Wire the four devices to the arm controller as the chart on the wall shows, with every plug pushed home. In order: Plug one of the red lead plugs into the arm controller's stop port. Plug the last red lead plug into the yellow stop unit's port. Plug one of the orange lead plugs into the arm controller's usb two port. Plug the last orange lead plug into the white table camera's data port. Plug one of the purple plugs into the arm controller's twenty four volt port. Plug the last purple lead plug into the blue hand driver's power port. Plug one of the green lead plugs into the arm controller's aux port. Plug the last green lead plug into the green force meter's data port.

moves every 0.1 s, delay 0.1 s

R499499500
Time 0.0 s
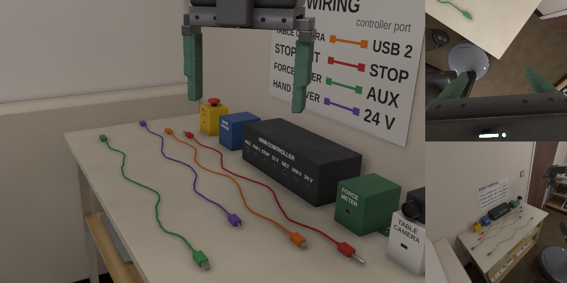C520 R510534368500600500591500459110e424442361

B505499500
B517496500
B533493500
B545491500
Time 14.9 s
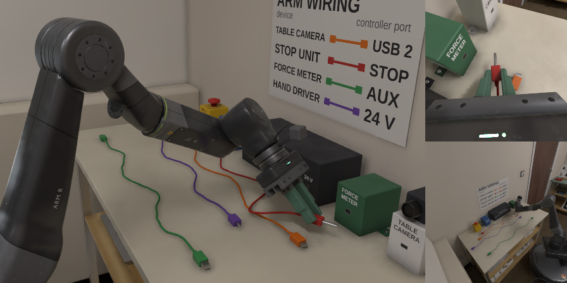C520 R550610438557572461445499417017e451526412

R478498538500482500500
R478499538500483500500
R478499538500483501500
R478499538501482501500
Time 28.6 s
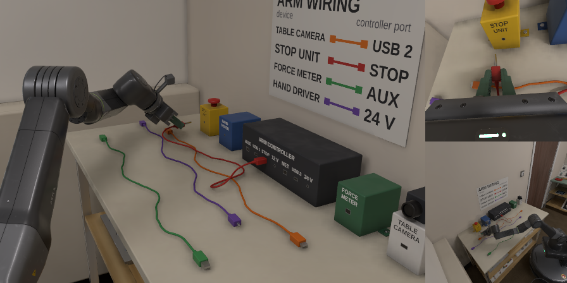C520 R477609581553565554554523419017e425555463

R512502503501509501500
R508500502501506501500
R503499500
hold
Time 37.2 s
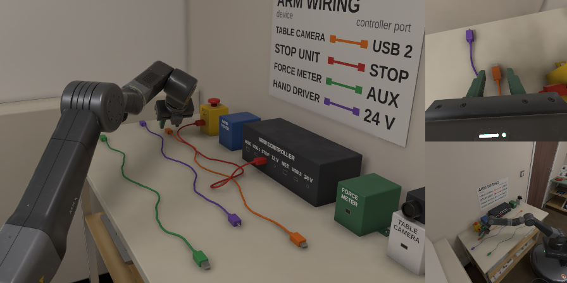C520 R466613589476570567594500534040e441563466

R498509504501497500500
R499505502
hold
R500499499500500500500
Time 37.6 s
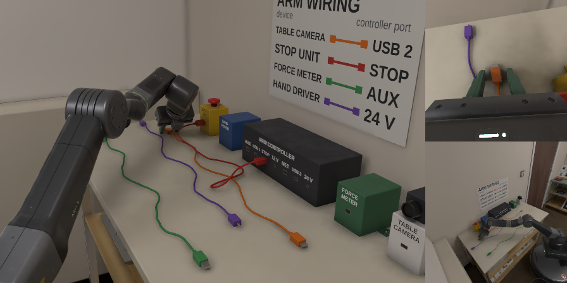C520 R465617591473570566593500538040e441565467

hold
R500499499500500500460
hold
hold
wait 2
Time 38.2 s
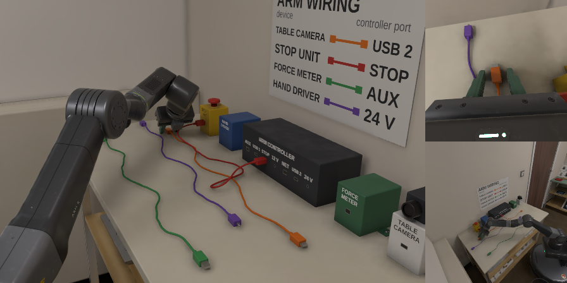C520 R465617591473570566593500538026e442565467

hold
hold
hold
R500498498
R504492492500503500500
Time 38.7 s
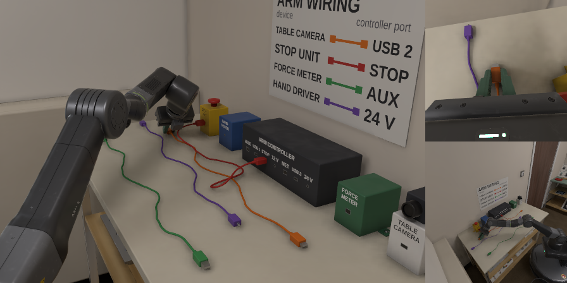C520 R465617591473570566593500538017e441565467

R508484485500506500500
R511478478500509500500
R514476474500511500500
R518476468500512500500
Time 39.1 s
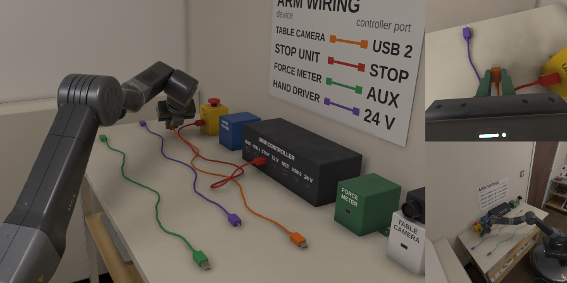C520 R470609582482570569597500525017e440553458

R520481462499513500500
R522488456499514500500
R524495453500515500500
R526498452500515500500
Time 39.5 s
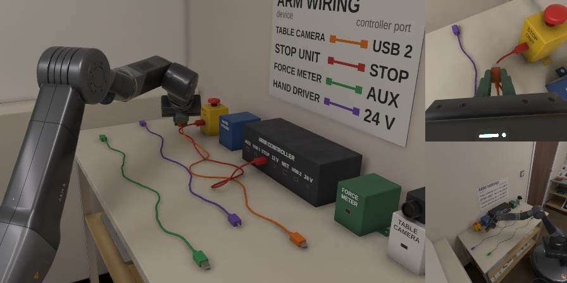C520 R480603564497570572600500504017e438538442

R526499451499515499500
R526499450499516499500
R525499451499516500500
R525499451499516500500
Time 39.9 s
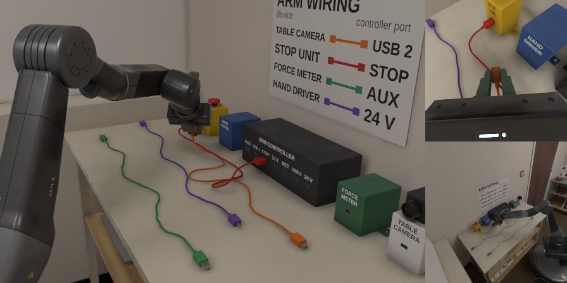C520 R491603542514570570598500480017e436528428

R526499451500516500500
R526499450500516500500
R525499450500516500500
R525499450499516499500
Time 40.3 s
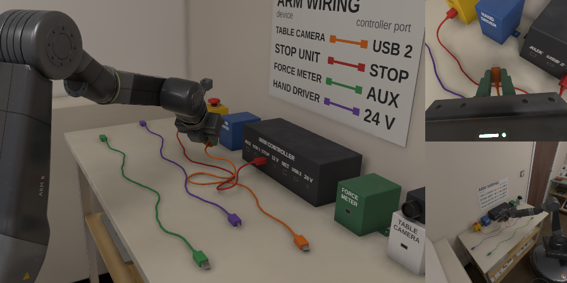C520 R503603520530570565590501457017e434522415

R525499450499516499500
R526499450500516500500
R525499450500516500500
R525499450500515500500
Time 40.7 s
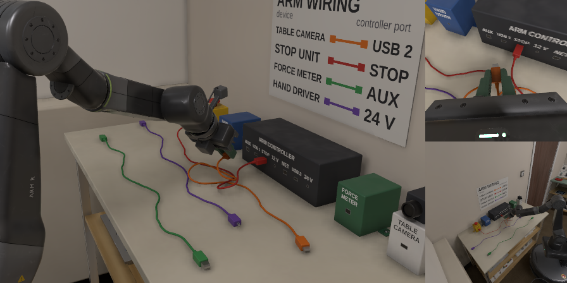C520 R513603500543570557579500439017e433520407

R525499449499515500500
R527501451499516500500
R528503457500516499500
R530510473500515499500
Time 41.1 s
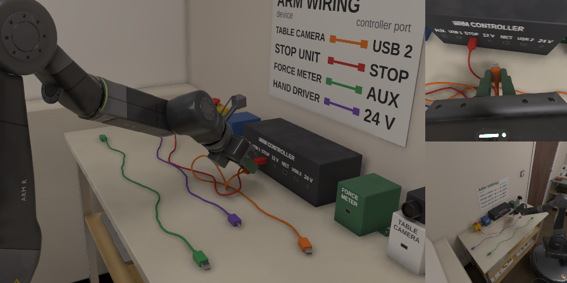C520 R526603477556570543561500420017e432518399

R530514489500514500500
R526515500499511500500
R518512504500507499500
R509506503500504499500
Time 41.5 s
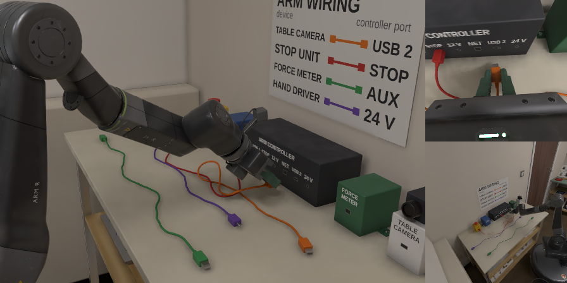C520 R538610475563570533547500412017e440521406

hold
hold
hold
R500499500
R502498501
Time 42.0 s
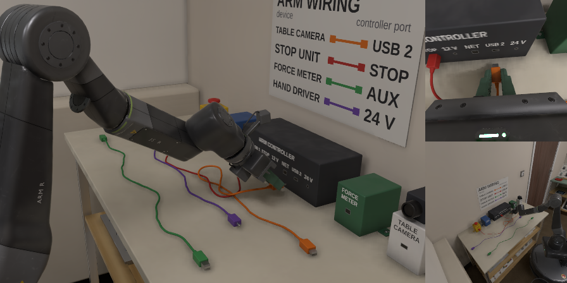C520 R538610475564570532545499411017e441521407

R503498501
R504498501
R504497501501500500500
R504497502
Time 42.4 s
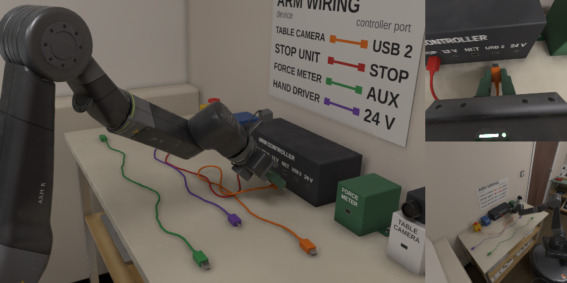C520 R540610476564570532545499411017e442522407

R504497502
R504498501
R504498501
R504498502
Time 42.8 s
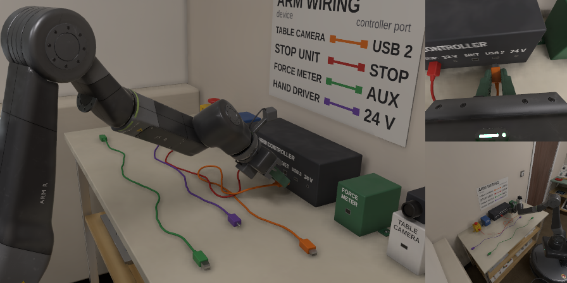C520 R542609476563570532545500411017e443522408

R504499502
R504499501
R504499501
R504500502
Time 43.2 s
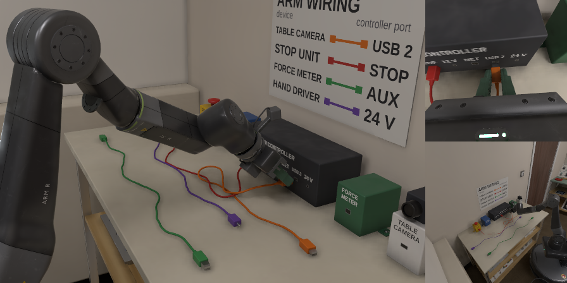C520 R544609478563570533545500411017e444523410

R504501502
R504500501
R505500502
R506500503
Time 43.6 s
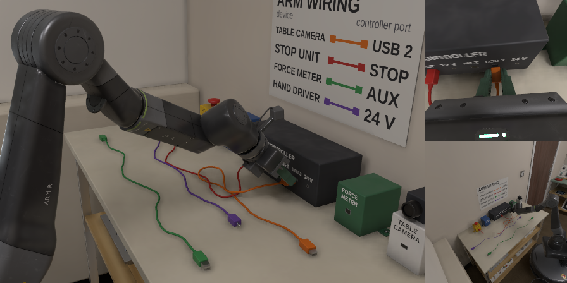C520 R546609478563570532545500411017e445523410

R506500503
R507499504
R507499503
R506499503
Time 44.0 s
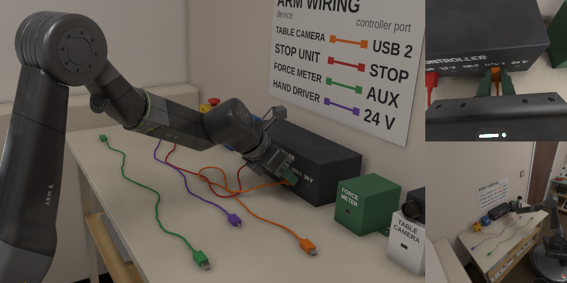C520 R547609479563571532545500411017e446524411

hold
R500500500500500500500
R501500500500500499500
R501500500
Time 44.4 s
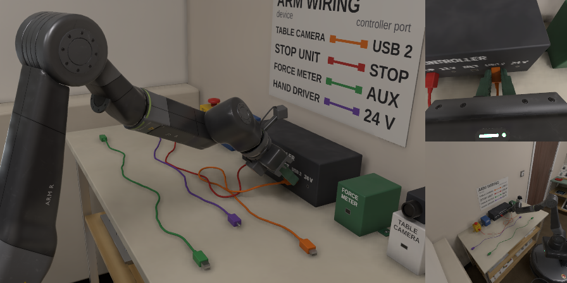C520 R547609479563571532545500411017e446524411

hold
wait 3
R501500500501500499500
R500500500
hold
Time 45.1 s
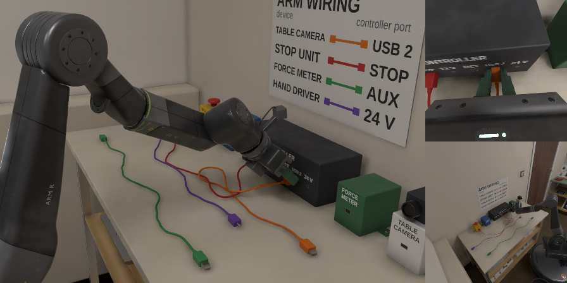C520 R547609479564570532545500411017e446524411

hold
R500500499500500500523
hold
hold
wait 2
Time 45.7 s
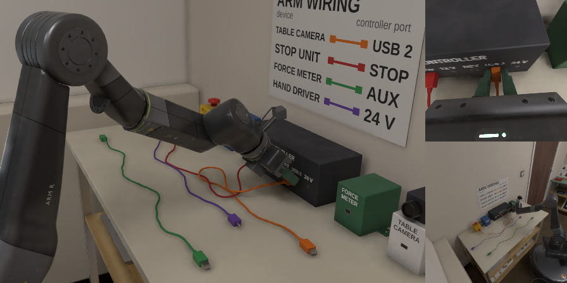C520 R547609479564570532545500411031e446524411

hold
R498497499500501500500
R495495497500505500500
R492493495500509500500
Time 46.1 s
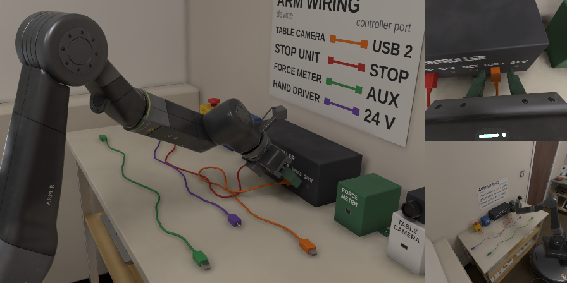C520 R547609478564570531543500410040e446524411

R490490493501512500500
R489489491501514500500
R489489490500515501500
R488489491500515501500
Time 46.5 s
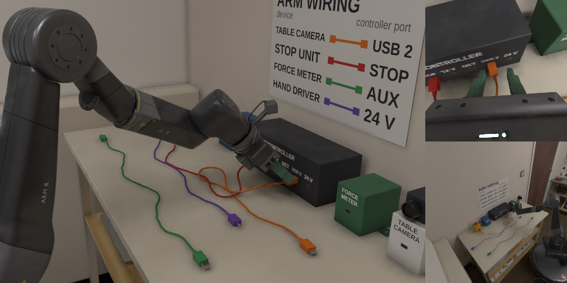C520 R542604475569571517523501403040e442522410

R488489491500514500500
R490490491500515500500
R492492489500516500500
R495495487500516501500
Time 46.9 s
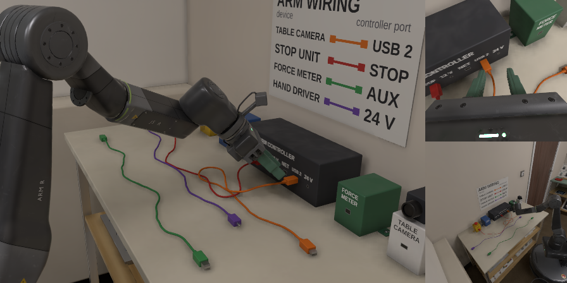C520 R538600471571571500499501400040e439522410

R498498484500517501500
R501500482500518500500
R503501482500518500500
R503501482500518501500
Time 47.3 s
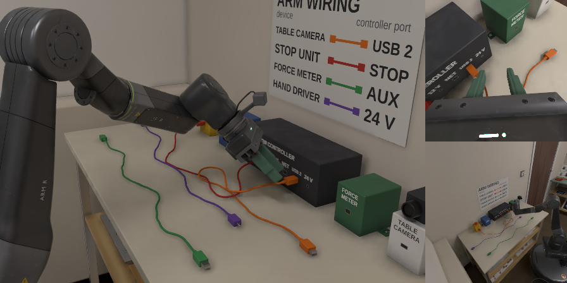C520 R538600463568572482473501404040e441523413

R503501482500518501500
R502502482500518500500
R502502482500518500500
R502501483501518500500
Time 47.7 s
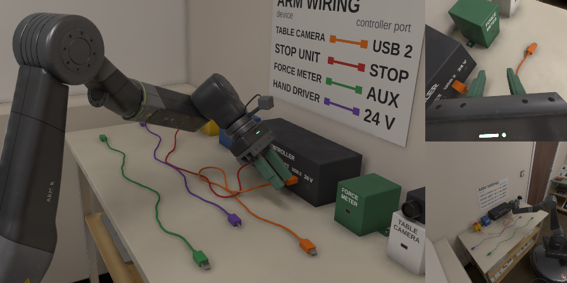C520 R539601455559572464447501415040e445525416

R502501483501518500500
R501501482500518501500
R501501483500518501500
R502502483500518500500
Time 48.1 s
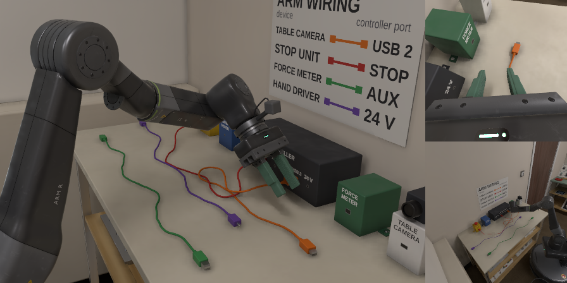C520 R540602449548573452428502431040e448527419

R502503481500518500500
R502504478500517501500
R503506476500516501500
R504508475500515500500
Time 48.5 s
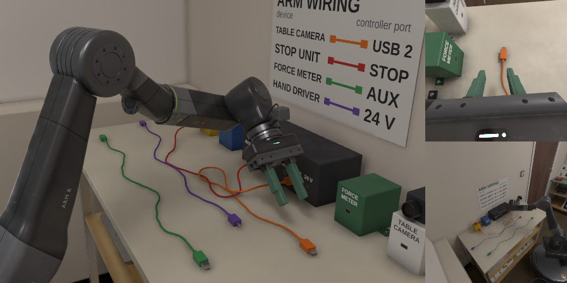C520 R542604439531574440411501455040e456531421

R505510474500514500500
R504510476500512500500
R503507480500509500500
R501504487500506500500
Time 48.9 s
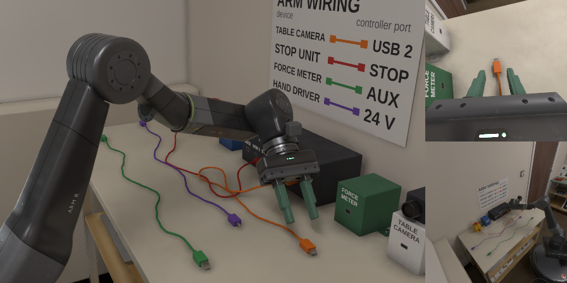C520 R544608428519574435404501472040e461533419

hold
hold
R499499500
hold
R500502498500498500500
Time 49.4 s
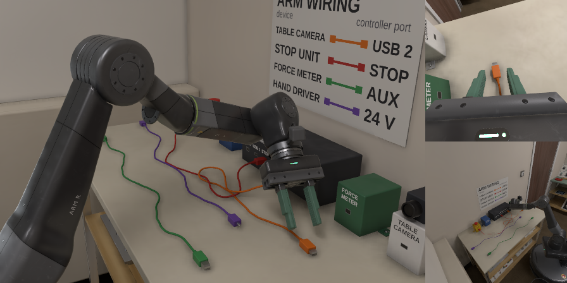C520 R544609427518574435403501474040e462533419

R500507496500496500500
R501510495500494500500
R502512494500493500500
R501512494500493500500
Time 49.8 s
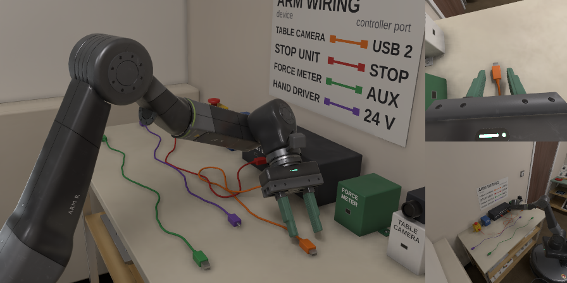C520 R545613426522574436405500467040e461533419

R500511495500494500500
R500508496500495500500
hold
hold
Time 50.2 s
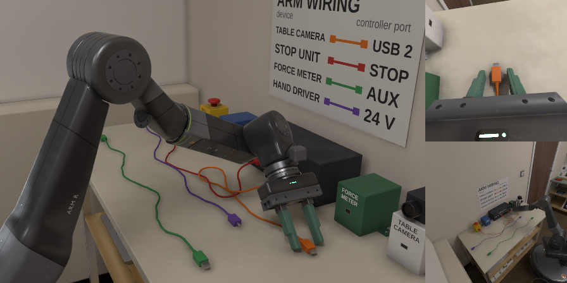C520 R546617424527574438409500460040e461532417

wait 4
R499499500
hold
hold
R499499500500500500460
hold
hold
R499499499
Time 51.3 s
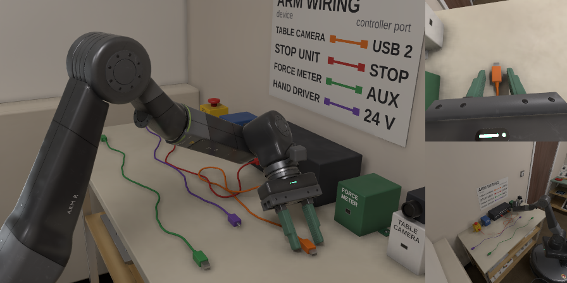C520 R546617424527574438408500460038e461532418

hold
hold
hold
R501497498500497500500
R503494496500493500500
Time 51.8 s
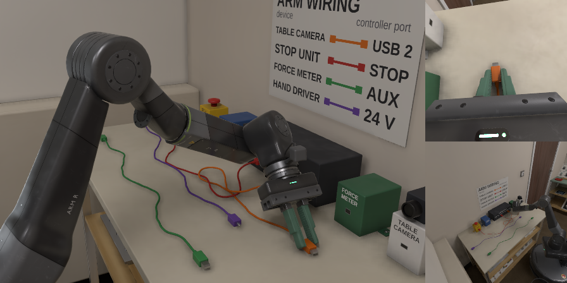C520 R546617424528574438409500459017e461532417

R504491494500489500500
R505491493500487500500
R506490493500487499500
R506490493500487499500
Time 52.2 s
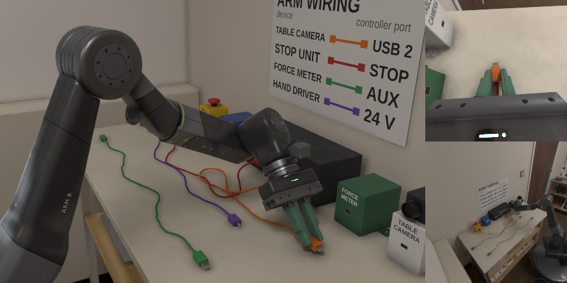C520 R548614421538574444417500444017e457528412

R505491493500486500500
R506491493500485500500
R507492492500485500500
R508494490500484500500
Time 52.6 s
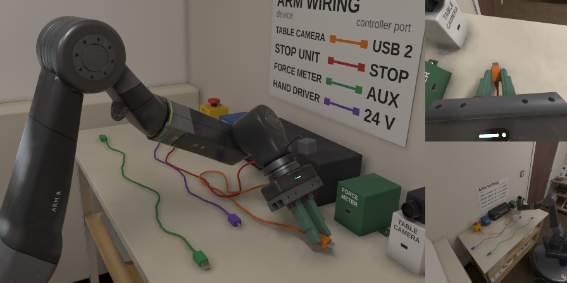C520 R552610419549573453431500427017e452524406

R509497490500482500500
R509497489500482499500
R509498489500482499500
R509499489500482500500
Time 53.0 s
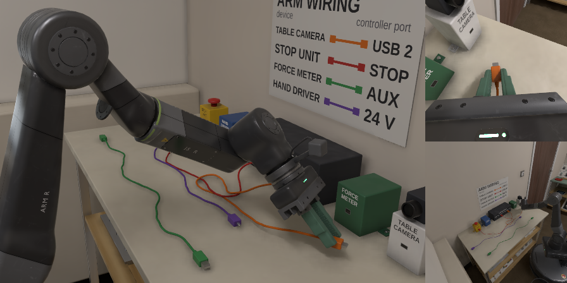C520 R555609415559573466450500413017e449522400

R508499489500482500500
R508499489501481500500
R508499490500481500500
R508498490500482500500
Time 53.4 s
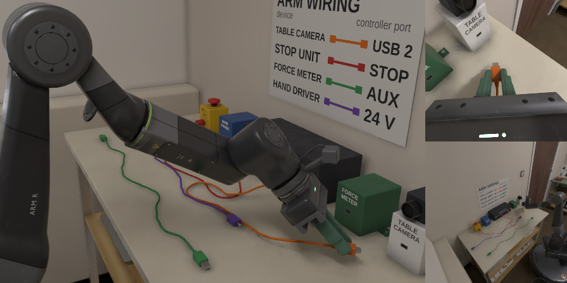C520 R560609409566574487480500402017e446520393

R508499489500482500500
R508499489500482500500
R508499490500482500500
R508499492499482500500
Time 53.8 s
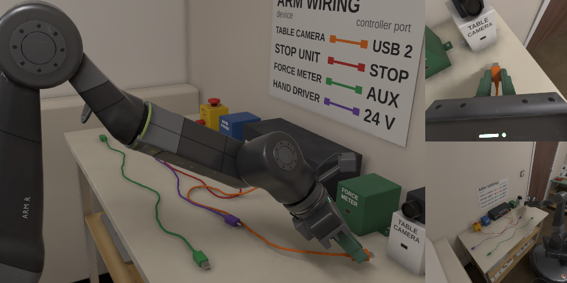C520 R564609405568574503505500400017e446519390

R508500497499484500500
R509501502500485500500
R510502505500486500500
R510502507500488500500
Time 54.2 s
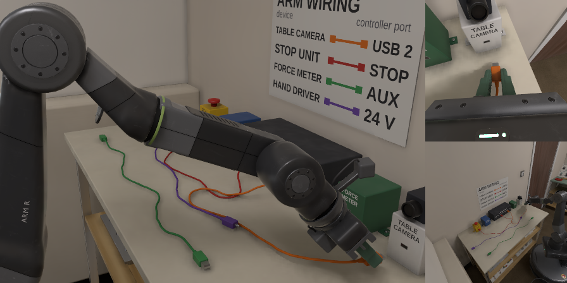C520 R569609404564573522532500405017e451521387

R508501507500490500500
R506500506500492500500
R503499503
R500500501500499500500
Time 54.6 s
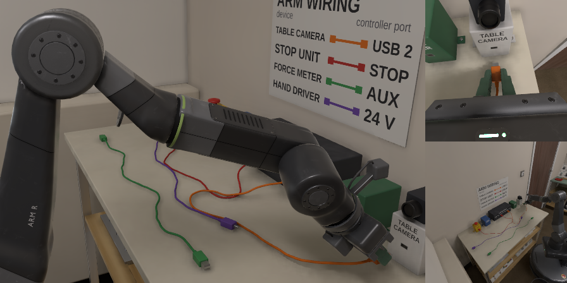C520 R572610406561573530544500410017e455522387

hold
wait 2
R501499501
R503498501500499500500
R504498502
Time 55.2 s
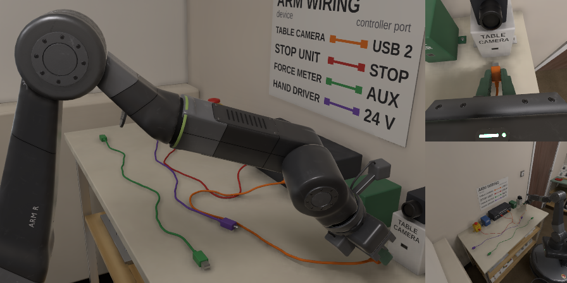C520 R573610407561573530544500410017e455522387

R504498502
R503497502
R503497502
R503497502
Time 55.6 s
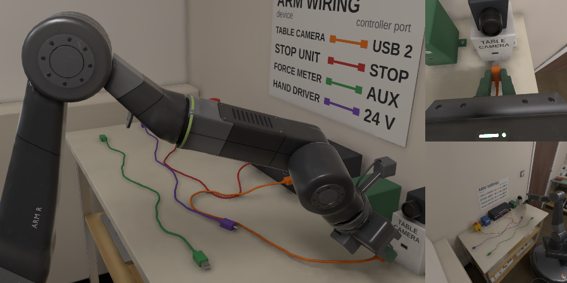C520 R575610407560574531545500411017e456523388

R504498502
R504498502
R504498502
R503499502
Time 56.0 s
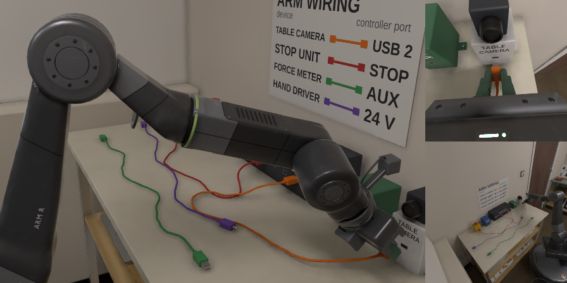C520 R577609408560574531545500411017e458524388

R503500502
R504500502
R504500502
R504500502
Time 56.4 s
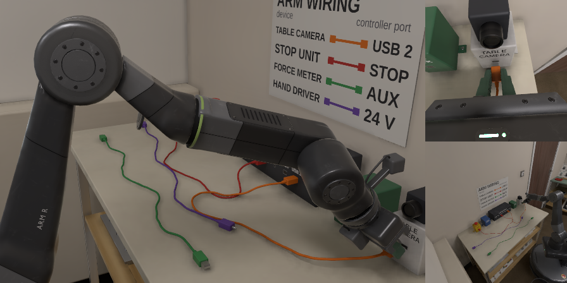C520 R579609409560574531545500411017e460524389

R503501502
R504501502
R505501503
R505500503
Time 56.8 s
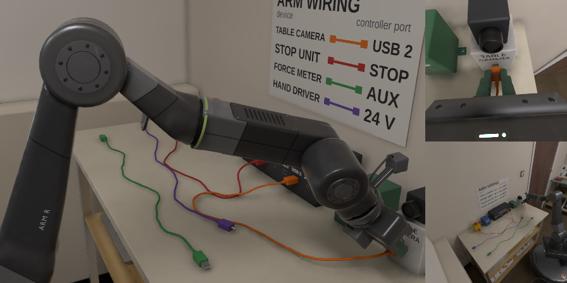C520 R580609410560574531545500411017e461525389

R506500504
R508500504
R507500504
R500500500500500499500
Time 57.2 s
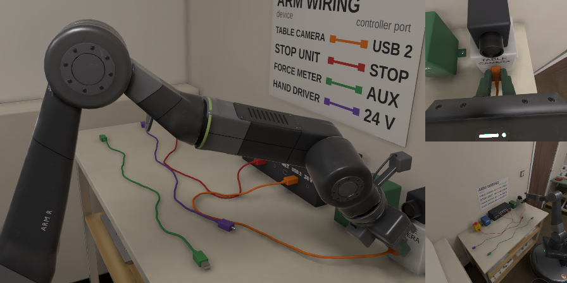C520 R581609410560574531545500411017e462526389

hold
hold
R500500501
hold
hold
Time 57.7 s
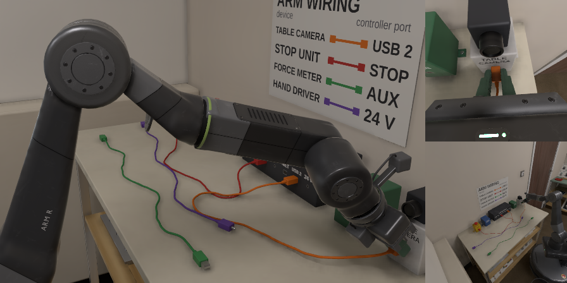C520 R581609410560574531545500411017e462525389

hold
R499501500500499499500
hold
hold
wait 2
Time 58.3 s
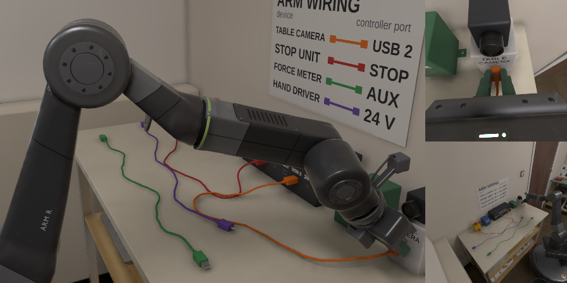C520 R581609410561573531546500411017e462525389

R499499500500500500500
hold
hold
hold
R499499500500500500523
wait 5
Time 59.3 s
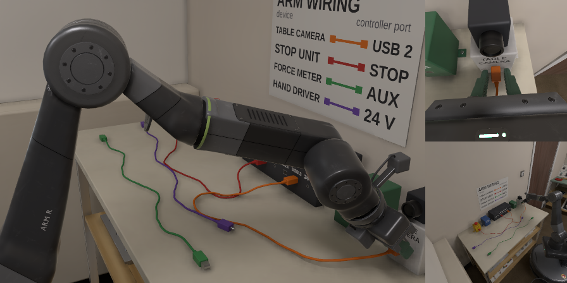C520 R581609410561573531546500411039e462525389

R498498499500501500500
R492493496500504500500
R484488492500507501500
R475482491500510501500
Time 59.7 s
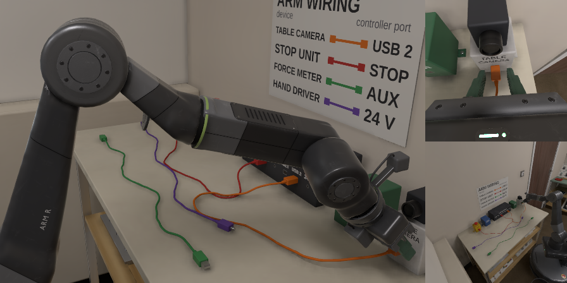C520 R580608410562573530543500410040e460524389

R469480493500514500500
R464485501500516500500
R461492511499517500500
R460498519500517500500
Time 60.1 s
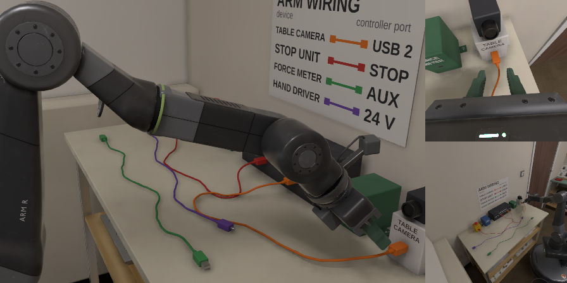C520 R565600408566574515522500402040e441518388

R460501524500517500500
R459502526500518500500
R458502526501518500500
R458503526501518500500
